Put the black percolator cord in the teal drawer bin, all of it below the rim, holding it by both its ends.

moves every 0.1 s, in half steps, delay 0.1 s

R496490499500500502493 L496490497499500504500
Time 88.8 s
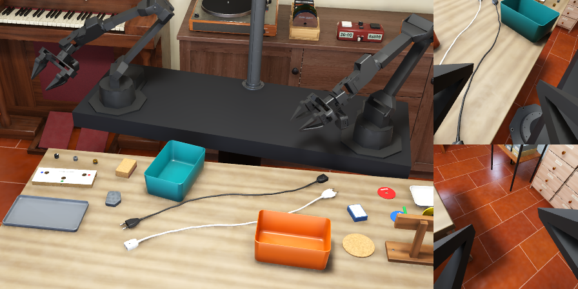C535 R361740674442562447419459542066 L574738612422554468470514594066

R506492489500496502500
R525494470502488500490 L496490497
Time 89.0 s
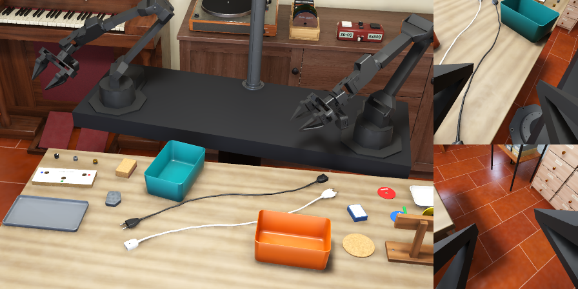C535 R361740674442562447419459542059 L574738612422554468470514595066

R550496447505478497500
R574500428509468496493
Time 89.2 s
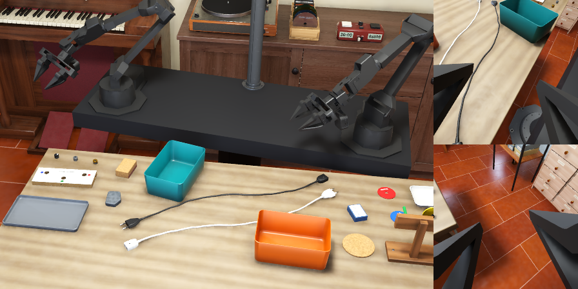C535 R363740672444563446418460540049 L574737613422553468471514595066

R589504414511460494500
R599506408513456495500
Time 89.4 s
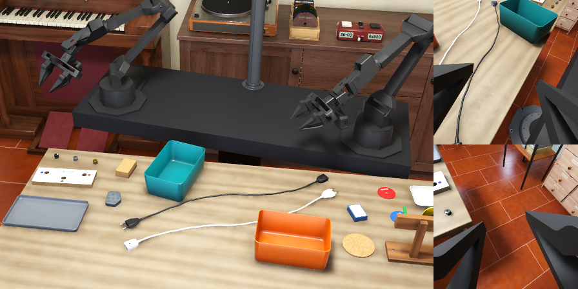C535 R369740666450565443413462532042 L574737613422553468471513595066

R603506405515454495500
R604504403515452497500
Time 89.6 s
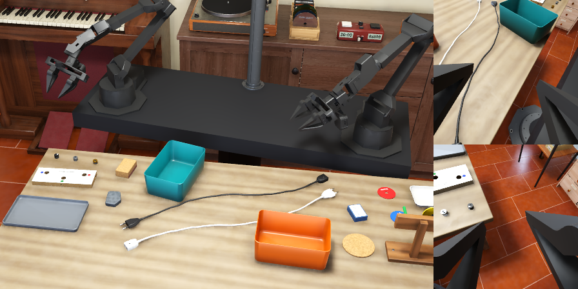C535 R378742659460569440409465521042 L574737613422553468471513595066

R600498400513452499500
R597496397511452498497
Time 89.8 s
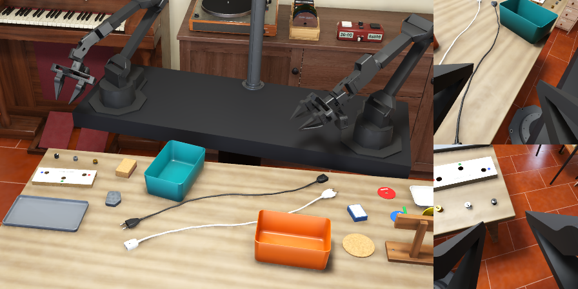C535 R387744651470573439406467507042 L574737613422553468471513595066

R599496396509452498500
R601496394509454496500
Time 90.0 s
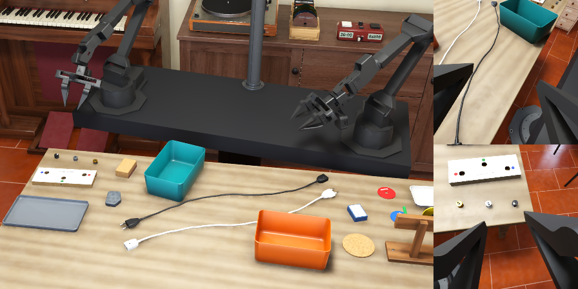C535 R397745642481577439405469490039 L574737613422553468471513595066

R604498393507454493500
R604500393508456491500
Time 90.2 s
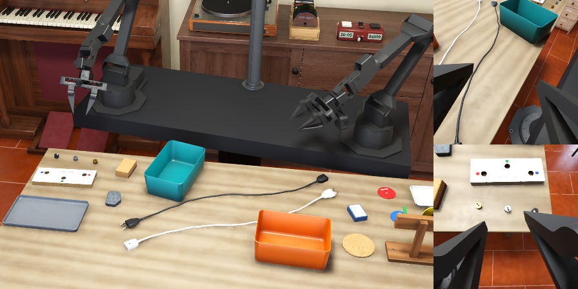C535 R405746634490579440407472477039 L574737613422553468471513595066

R604502393508456491500
R606502393508456491500
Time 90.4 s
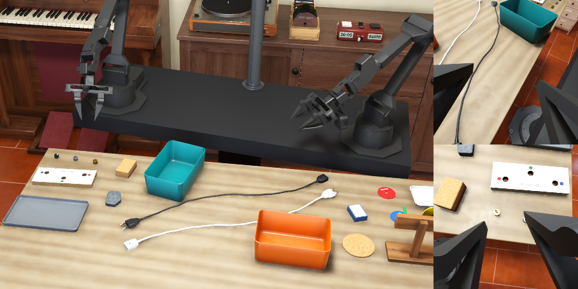C535 R411747629497581442409474468039 L574737613422553468471513595066

R610502394508456489500
R612504394509456488500
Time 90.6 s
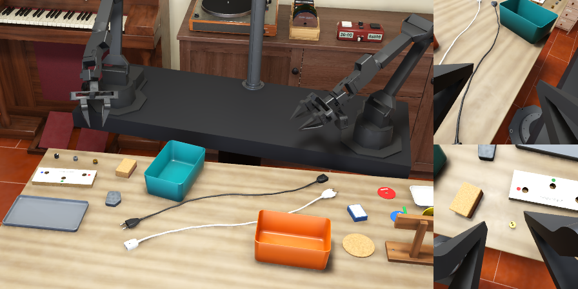C535 R419748621506583445413477456039 L574737613422553468471513595066

R612506394509456488500
R611506396509458488500
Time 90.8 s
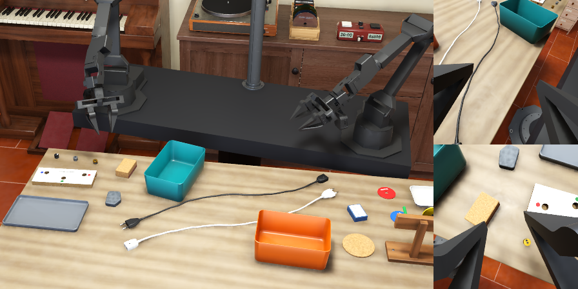C535 R430750612518585450420483442039 L574737613422553468471513595066

R613506397509458488500
R613506397509456488500
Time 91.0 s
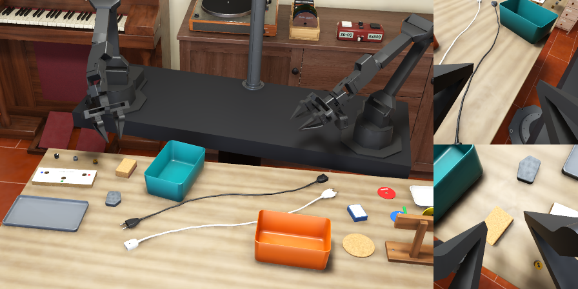C535 R436752606524586455425486435039 L574737613422553468471513595066

R615506397509456488500
R613506399509456488500
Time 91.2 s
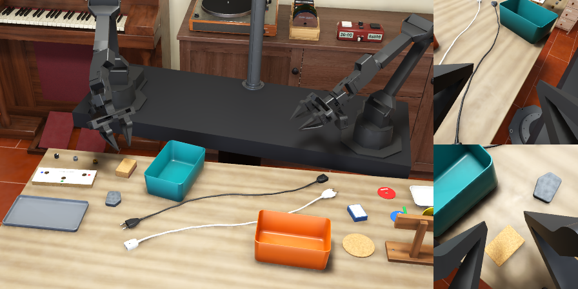C535 R444753598531587461433491426039 L574737613422553468471513595066

R612506401509456488500
R608506404509458488500
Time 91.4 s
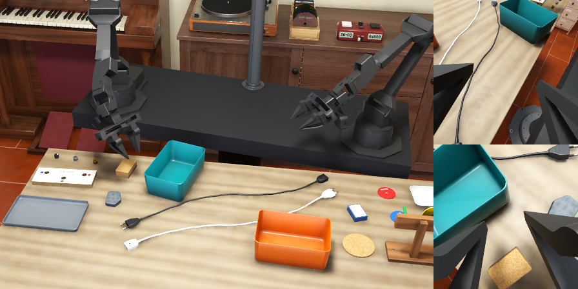C535 R452755591538587468442496419039 L574737612422553468471513595066

R597504414508462489500
R585500426506466491500
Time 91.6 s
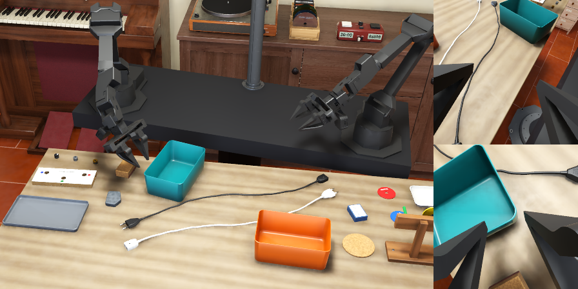C535 R462758582545587478454502411039 L574737612422553468471513595066

R565494444502476492500
R542488464
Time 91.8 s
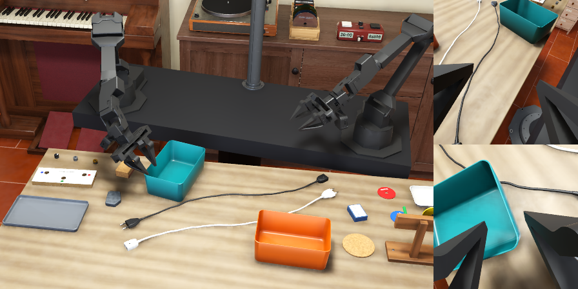C535 R466759579547586483460504409039 L574737612422553468471513595066

R523482478497492495500
R513478486495496497500
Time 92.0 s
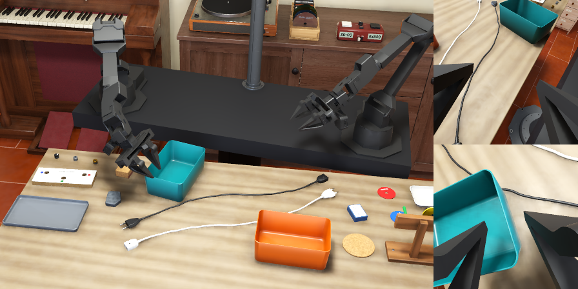C535 R469760577549586486463506407039 L574737612422553468471513595066

R510478490495498497496
R510488490
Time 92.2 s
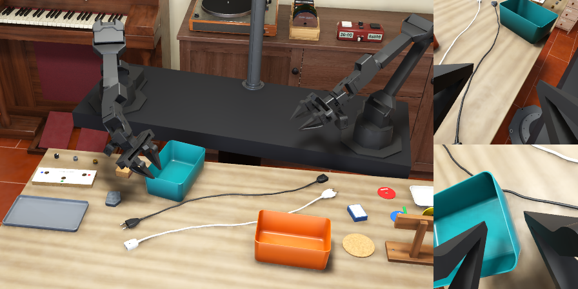C535 R469760576549586486463506407038 L574737612422553468471513595066

R513502488494498499491
R517520489
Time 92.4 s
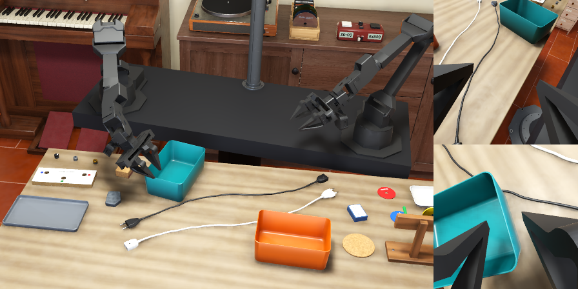C535 R469761576549586486463506407029 L574737612422553468471513595066

R520536490494498499495
R524540491
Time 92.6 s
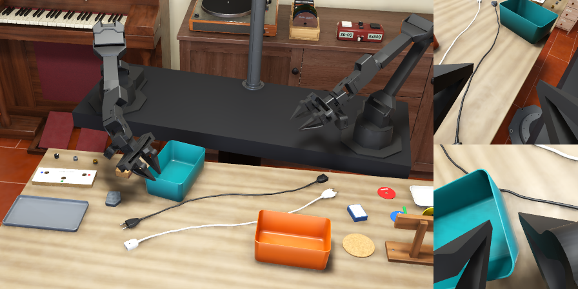C535 R470763576549586486464506407024 L574737612422553468471513595066

R524542493496500497476
R520532494
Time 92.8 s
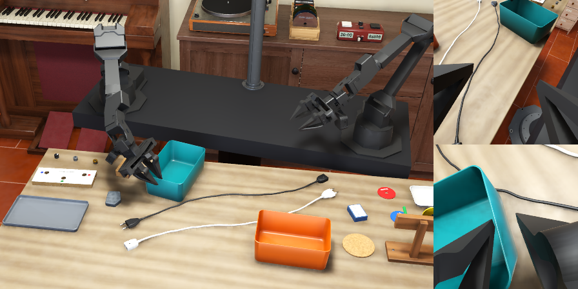C535 R471767575549586485464505407009 L574737612422553468471513595066

hold
R504514503500502502500
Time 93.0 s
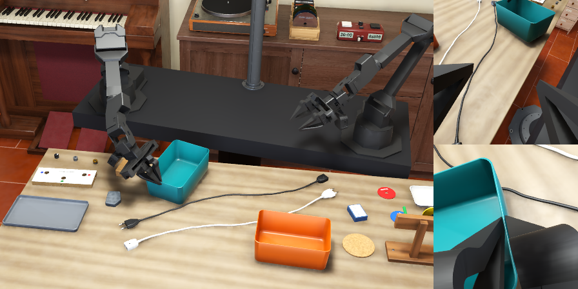C535 R472768574551585484463504407003 L574737612422553468471513595066

R496500507502510502500
R485490515502524502500
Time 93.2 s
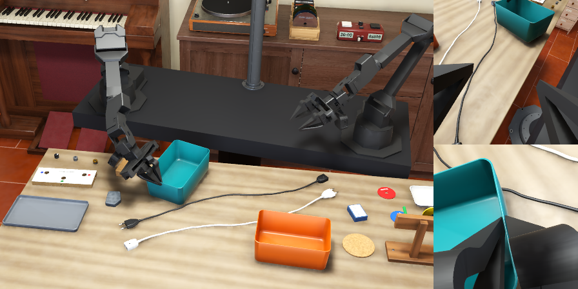C535 R473768574551584483462504408003 L574737612422553468471513595066

R470480525502540502500
R455476530500554502500
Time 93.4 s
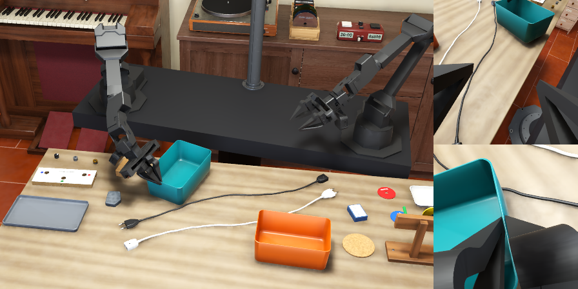C535 R472768575550585480456505410003 L574737612422553468471513595066

R448476534498564502500
R447476538496570501500
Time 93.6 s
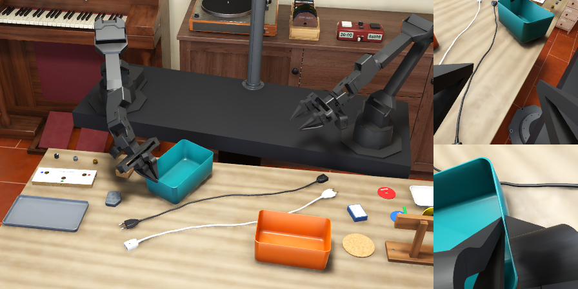C535 R469767578545585474442506419003 L574737612422553468470513595066

R451480541494572501500
R459484542493564503500
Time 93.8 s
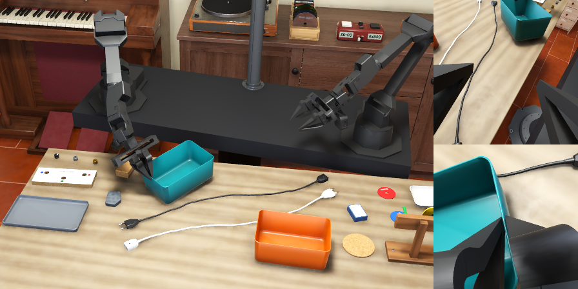C535 R464767581539586466427506432003 L574737612422553468470513595066

R467494540493554503500
R475502532496540501500
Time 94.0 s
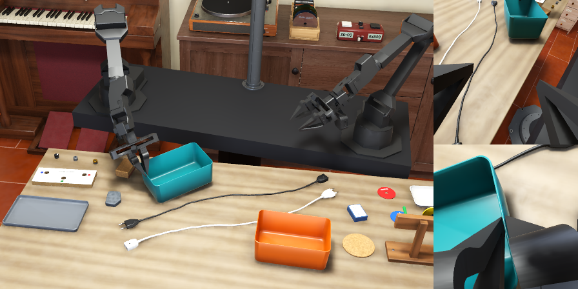C535 R461766584531585458415505448003 L574737612422553468470513595066

R483512523496526501500
R490516516500514502500
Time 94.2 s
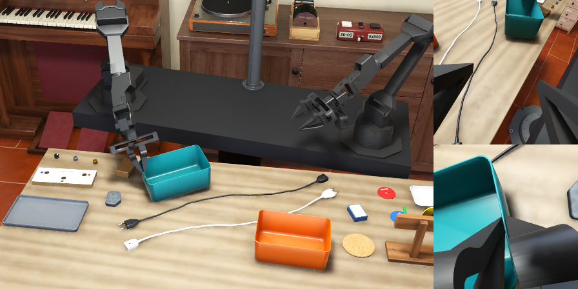C535 R459766585526584453409505458002 L574737612422553468470513595066

hold
hold
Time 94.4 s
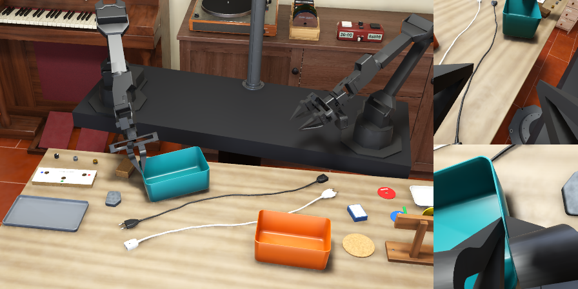C535 R459766586524583450408504462002 L574737612422553468470513595066

R497518516505500503522
hold
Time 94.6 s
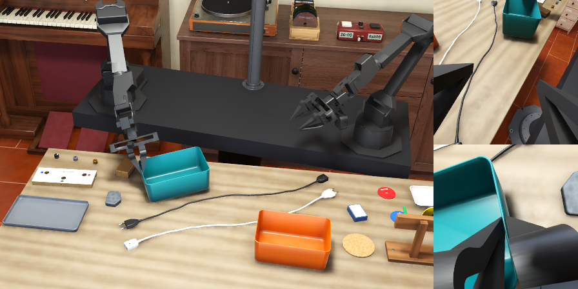C535 R459766586524584451408504462011 L574737612422553468470513595066

hold
hold
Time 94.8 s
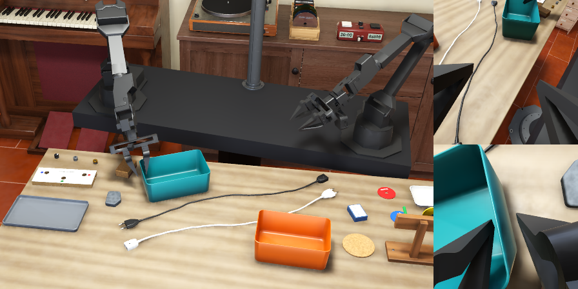C535 R458769588523585453408504462024 L574737612422553468470513595066

R502492498498500498506
R502478502
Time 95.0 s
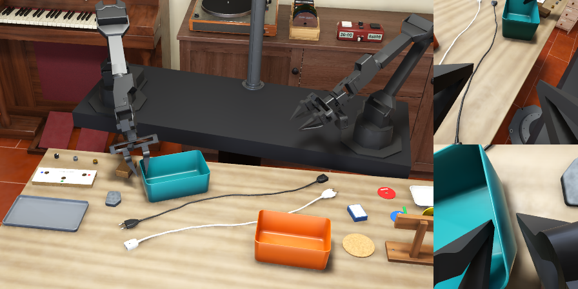C535 R458769588523585453408504462030 L574737612422553468470513595066

R499454506498500500511
R495426505496496499500 L499492494498498500500
